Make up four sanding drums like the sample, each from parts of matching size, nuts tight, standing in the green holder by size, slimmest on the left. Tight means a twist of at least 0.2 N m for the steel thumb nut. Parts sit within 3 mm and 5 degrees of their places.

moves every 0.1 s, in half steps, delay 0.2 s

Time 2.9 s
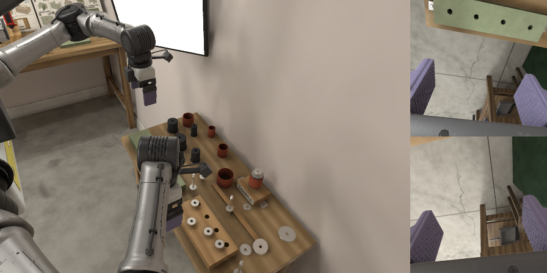C543 R483654346500600500553500415094e475620265 L457642444500600500553500415094e395608495

hold
R504502489 L498502488
R509504472 L494506468
R514506455 L492510443
R518506442 L490514422
R519506444 L488518409
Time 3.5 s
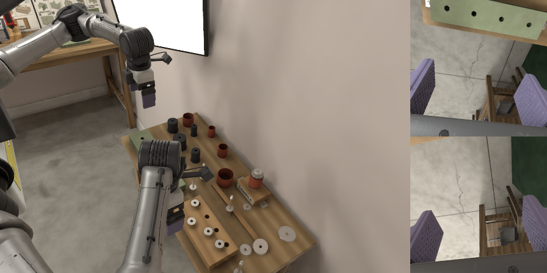C543 R484654342500600500553500415094e473621263 L456643439500600500553500415094e396608495

R516506454 L487518403
R510504474 L487518401
R504500489 L487518401
L487520401e549494441
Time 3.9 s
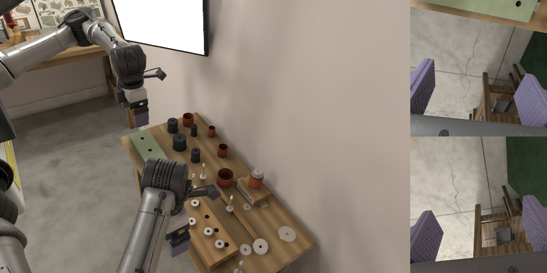C543 R487656331500600500553500415094e466624255 L453647420500600500553500415094e404608487

R500500500 L487520401
L487518401
L487518403
L488518407
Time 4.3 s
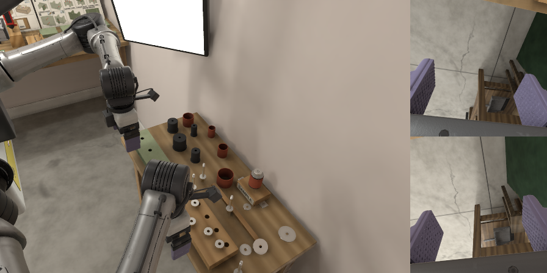C543 R488655331500600500553500415094e465624254 L450651399500600500553500415094e415607475

L487516417
L490512433
L493510450
L497506470
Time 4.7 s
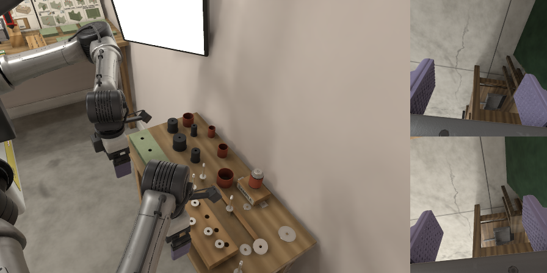C543 R488656331500600500553500415094e465624254 L448654380500600500553500415094e423608460

L498502488
hold
hold
hold
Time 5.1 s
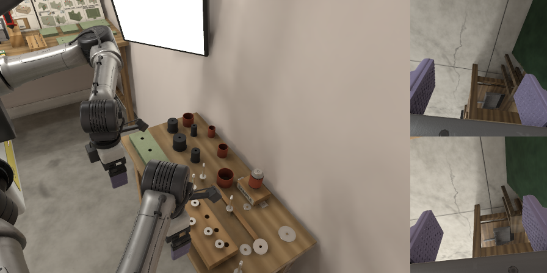C543 R488656331500600500553500415094e465624254 L447656375500600500553500415094e426608454

B505500500
B519500501
B534500501
B544500501
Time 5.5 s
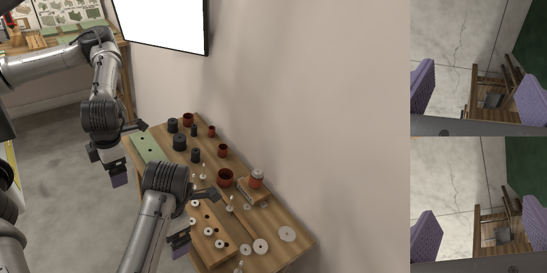C543 R489656332500600500553500415094e467624255 L448656376500600500553500415094e428608455

B543500501
B532500501
L493502495 B514500500
hold
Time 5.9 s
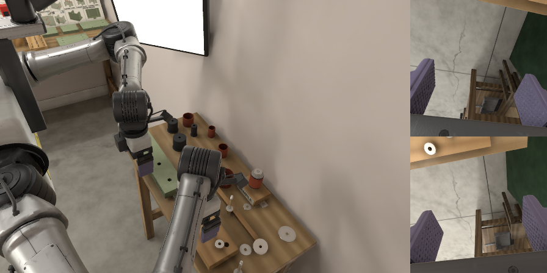C543 R504655342500600500553500415094e479624263 L464655386500600500553500415094e439608463

hold
hold
hold
hold
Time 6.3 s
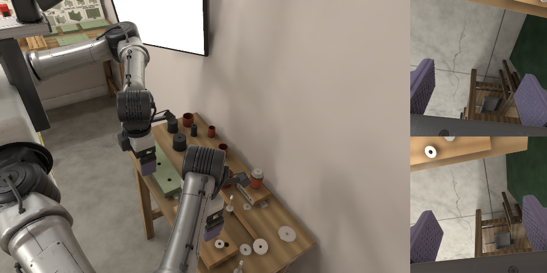C543 R504656341500600500553500415094e482624265 L463656385500600500553500415094e443608465

hold
hold
L509482505
L524472512500500500460
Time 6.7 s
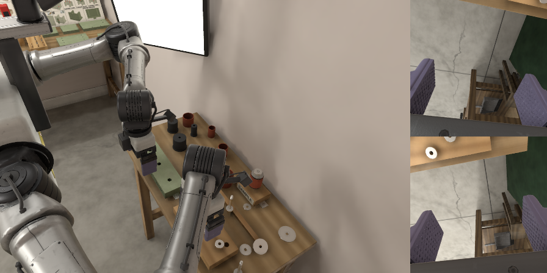C543 R505656342500600500553500415094e482624265 L464656386500600500553500415094e442608465

L547500526500500500460
L567542537500500500460
L574568540
L574576538
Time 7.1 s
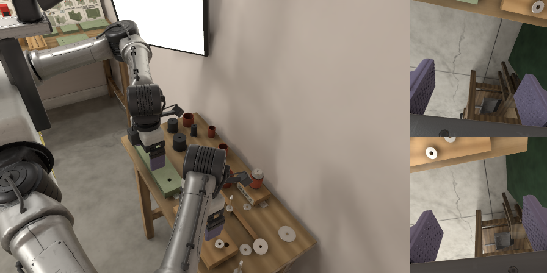C543 R505656342500600500553500415094e482624265 L471655389500600500553500415094e442608465

L571582536500500500460
L567584533500500500460
L558584530500500498464e507548493
L547580524e505542493
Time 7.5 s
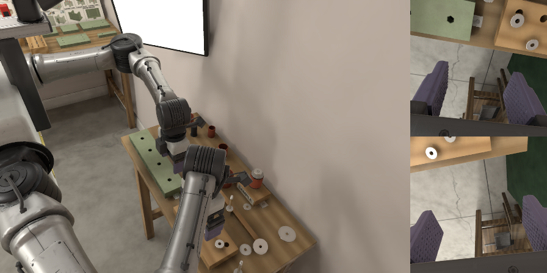C543 R505656342500600500553500415094e482624265 L486671397499600500553500415061e443618467

L531564515e505532491
L516548507
L507524503
L502508502
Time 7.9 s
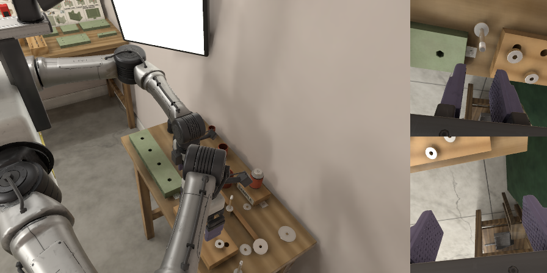C543 R505656342500600500553500415094e482624265 L495687402500600500553500415030e444629465

hold
hold
L511510506
L523522514
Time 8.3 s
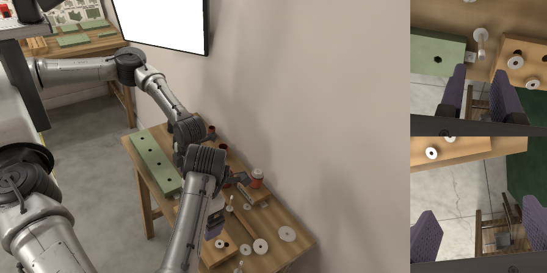C543 R505655342500600500553500415094e482624265 L496688402500600500553500415030e444629465

L521534515
L514542510
L507548505
L504546501
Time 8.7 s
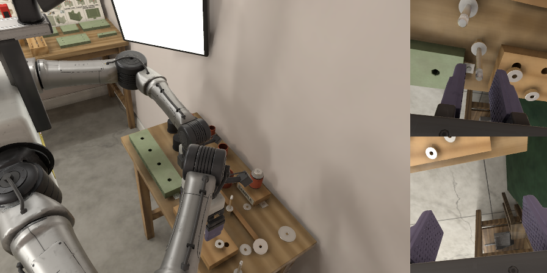C543 R505656342500600500553500415094e482624265 L499694405500600500553500415030e445634464

L502538500
L500528500
L500514500
L500504500
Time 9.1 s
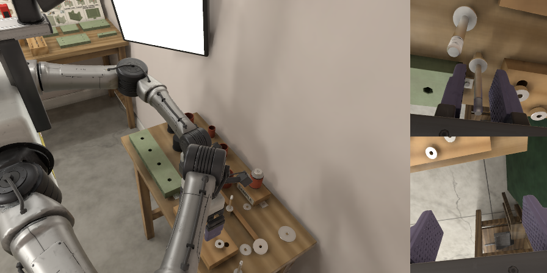C543 R505656342500600500553500415094e482624265 L500702405500600500553500415030e445638462

hold
L500500500500500500470
hold
hold
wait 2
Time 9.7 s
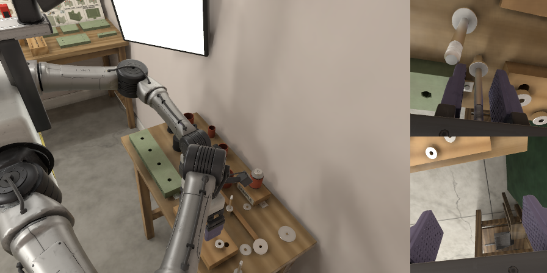C543 R505656342500600500553500415094e482624265 L500703405500600500553500415028e445639462

hold
hold
hold
hold
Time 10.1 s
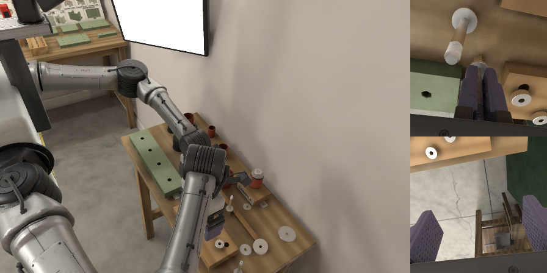C543 R505656342500600500553500415094e482624265 L500703405500600500553500415007e445639462

hold
L498474500500502500500
L493446505500506500500e497462517
L480426524500512500500e492448536
L463424543500516500500e477448563
L444438563500520502500e465458581
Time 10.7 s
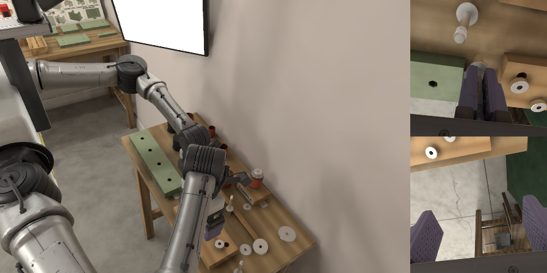C543 R505655342500600500553500415094e482624265 L499696405500600500550500414007e444636464

L432456573500522502500e455468589
L425478580500522502500e443482593
L425488580500520500500e440484588
L423500582500520502500
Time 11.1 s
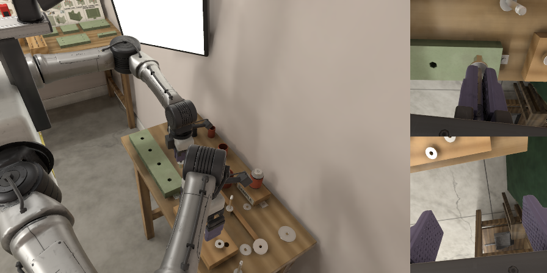C543 R505655342500600500553500415094e482624264 L487684419500600500537500407007e438627479

L423504582500522502500
L423514582500522502500
L421514583500520502500
Re498500500 L421516583500520502500e410500568
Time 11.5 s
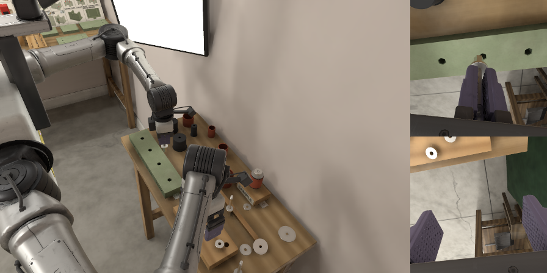C543 R505656342500600500553500415094e482623264 L471684436500600500522500403007e424625498

L425518580500520500500e407500563
L432524573500520500500e415506549
L440530563500518502500
L457534546500514502500
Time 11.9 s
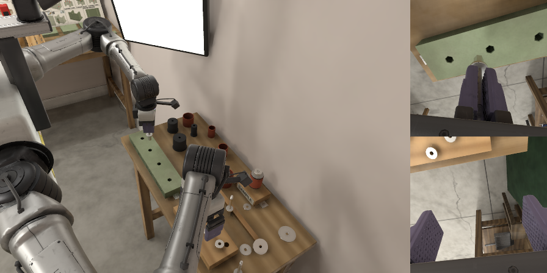C543 R505655342500600500553500415094e482623264 L455687453501600500508500400007e405625513

L474530527500510500500
L490520512
hold
hold
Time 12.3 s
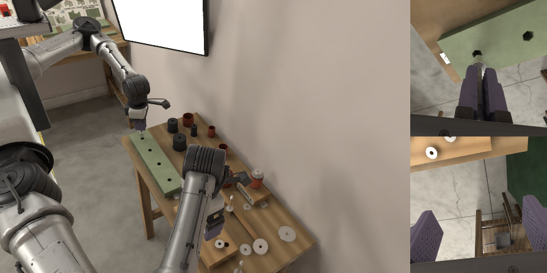C543 R505655342500600500553500415094e482623264 L447694462500600500498500400007e393628519

hold
L502502500500502500500
L502506500
L502510500500502500500
L500512500
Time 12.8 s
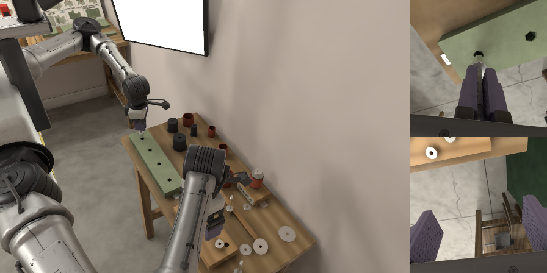C543 R505656342500600500553500415094e482623264 L447694462500600500498500400007e392629519

L500518500
L500524500
L500526498
L500522498
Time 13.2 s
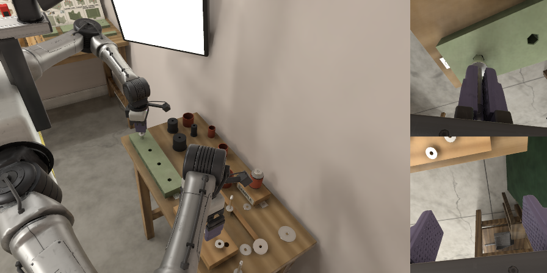C543 R505656342500600500553500415094e482623264 L447698462500600500497500400007e393631519

L500514500
L500508500
hold
hold
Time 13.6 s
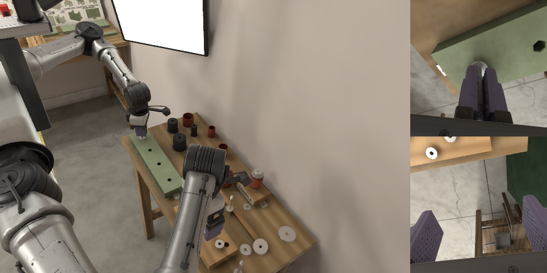C543 R505656342500600500553500415094e482623264 L447702462500600500497500400007e393633519

L500502498500500500517
hold
hold
hold
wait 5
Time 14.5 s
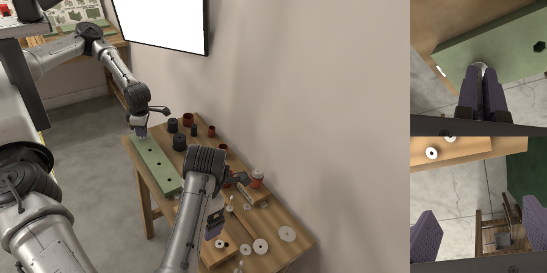C543 R505656342500600500553500415094e482623264 L447702462500600500497500400012e393633519

L498500502
L498486502
L500462500
L504432497e500456502
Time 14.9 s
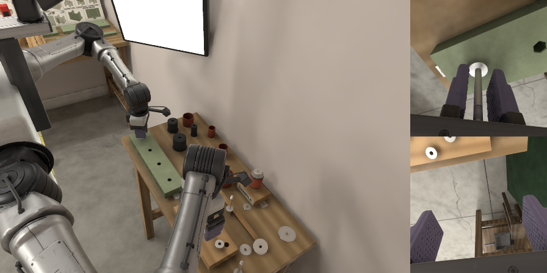C543 R505656342500600500553500415094e482623264 L447702462500600500497500400024e393633519

L507408495e502440500
L524404484500500500506
L546422463
L570452445
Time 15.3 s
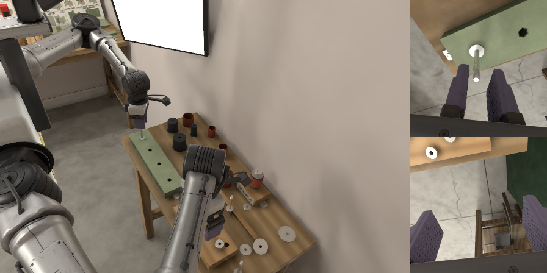C543 R505656342500600500553500415094e482623264 L449684461500600500497500400024e394623519

L582484435
L586508432
L586520432e593510431
L588522432
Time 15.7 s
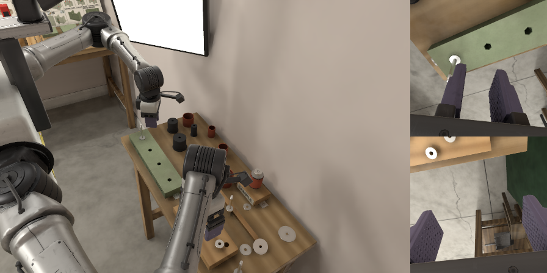C543 R505655342500600500553500415094e482623265 L463678450500600500497500400030e407620512

L588522432
L588522432
L588522432
L584522435e560516416
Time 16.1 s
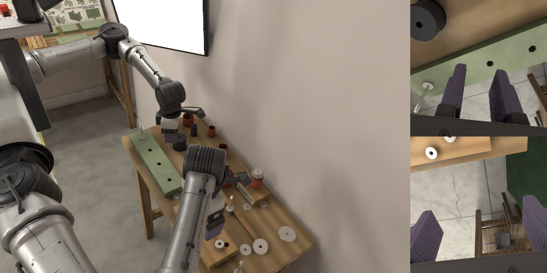C543 R505655342500600500553500415094e482623265 L481682435500600500497500400030e425623497

L577520440
L564516450
L548514463
L531510478
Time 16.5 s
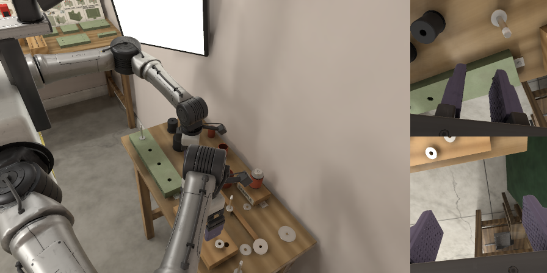C543 R505655342500600500553500415094e482623265 L498686421499600500497500400030e438627479

L515504491
hold
hold
hold
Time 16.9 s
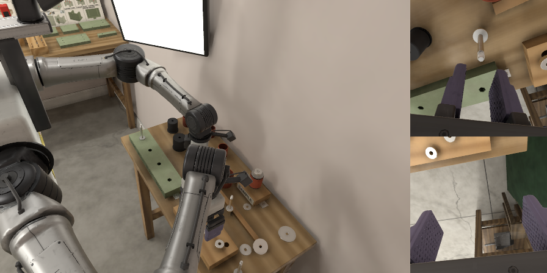C543 R505656342500600500553500415094e482623265 L503688417500600500497500400030e442629470

L512512500
L524524500
L524536498
L516542499
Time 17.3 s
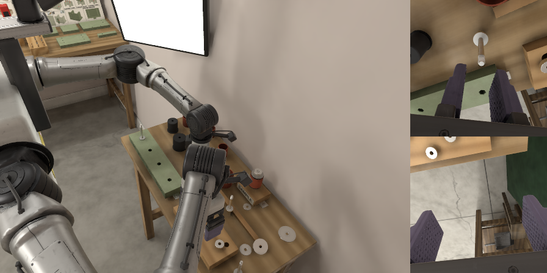C543 R505656342500600500553500415094e482623264 L505689417500600500497500400030e443630469

L508546501
L502546502
L502538500e504514489
L500526500e503508493
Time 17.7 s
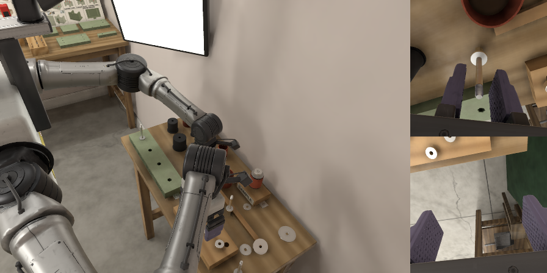C543 R505656342500600500553500415094e482623264 L508698417500600500497500400030e444636465

L502512500
hold
hold
L500500500500500500470
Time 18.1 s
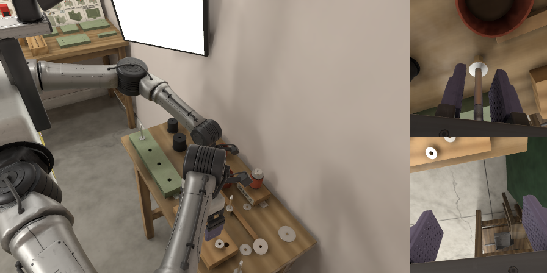C543 R505656342500600500553500415094e482623264 L508703417500600500497500400030e444638464

hold
hold
hold
hold
hold
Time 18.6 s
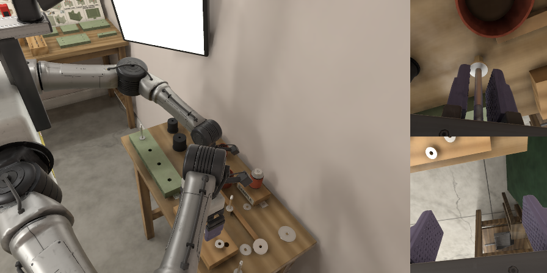C543 R505656342500600500553500415094e482623264 L508703417500600500497500400013e444638464

hold
hold
L498474500500502500500
L492446501500506500500
L471428509500514500500
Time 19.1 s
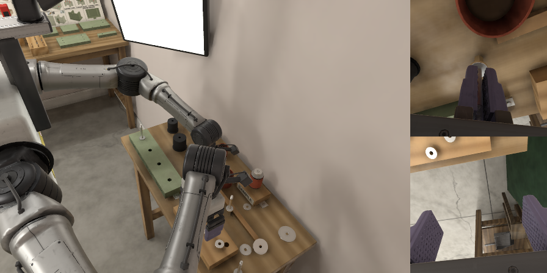C543 R505656342500600500553500415094e482623264 L508703417500600500497500400007e444638464

L444428518500522502500
L419446524500526502500e466454575
L404470529500526502500
L394492531500526502500
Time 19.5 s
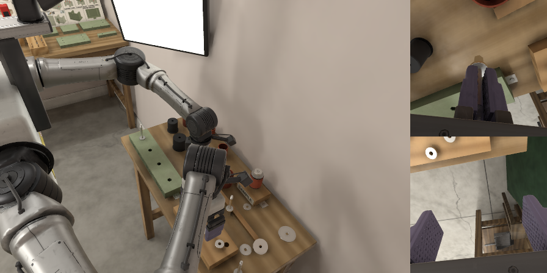C543 R505655342500600500553500415094e482623264 L502690419500600500487500401007e441631472

L394504531500526502500
L403518527500524502500
L417528523498520502500
L442534516498516502500
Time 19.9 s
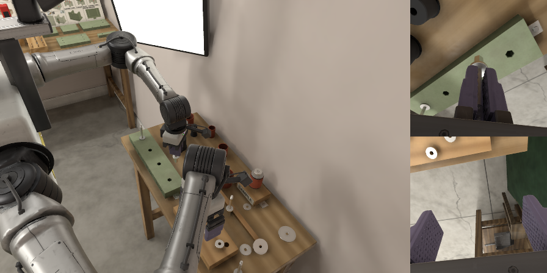C543 R505655342500600500553500415094e482623264 L481687425500600501468501405007e432626488

L469534509500512500500e486512515
L488522502
L498508500500502500500
hold
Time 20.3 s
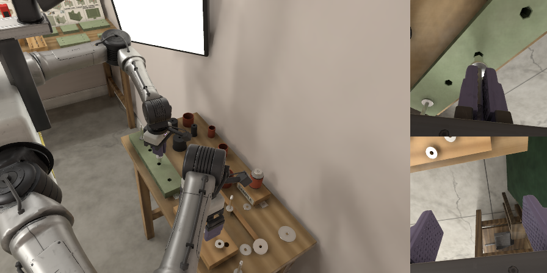C543 R505656342500600500553500415094e482623264 L468693429500600500457500410007e426629496

hold
L500502500500504500500
L500506500500508500500
L500510500500508500500
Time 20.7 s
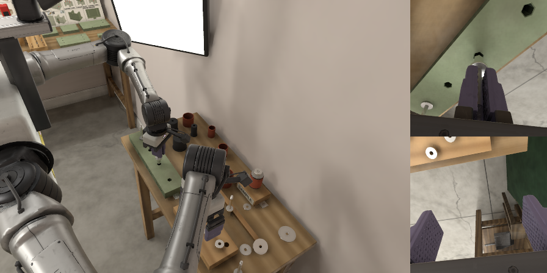C543 R505656342500600500553500415094e482623264 L468694429500600500456500410007e426629496

L500514500
L498518500
L498522500
L500524500
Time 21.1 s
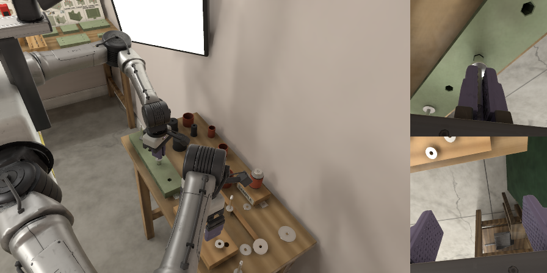C543 R505656342500600500553500415094e482623264 L468696429500600500452500412007e426630496

L500520500
L500514500
L500508500
hold
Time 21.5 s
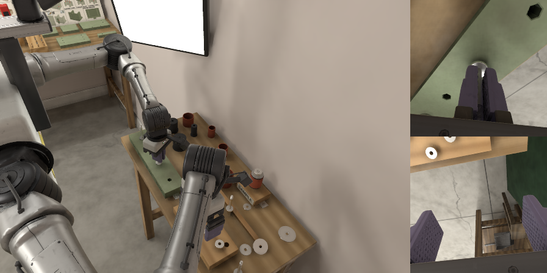C543 R505656342500600500553500415094e482623264 L468701429500600500452500412007e426633496

L500502500
hold
hold
L500502500500500500517
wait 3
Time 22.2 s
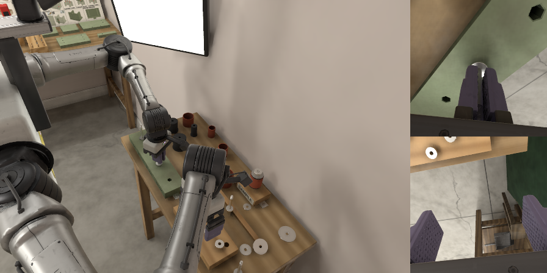C543 R505656342500600500553500415094e482623264 L468702429500600500452500412007e426634496

hold
hold
L500486500
L500462500
